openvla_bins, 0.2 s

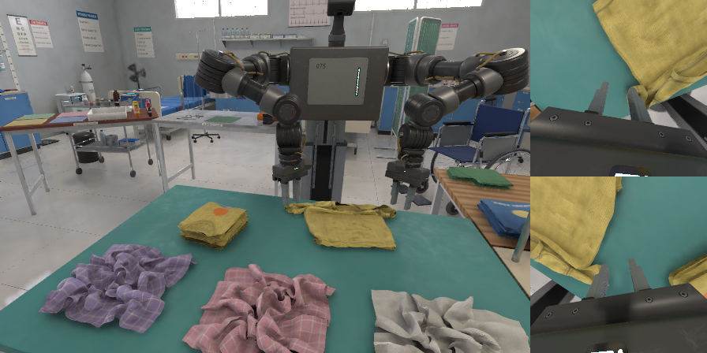R 83 74 935, 5 96 28, -74 23 -63, 35. L 419 82 913, -6 95 29, -57 -27 77, 35. Base. Camera 1277, 0 -93 -37

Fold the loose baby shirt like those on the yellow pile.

133 135 114 133 138 133 82 120 135 112 131 125 125 82 128 128 128
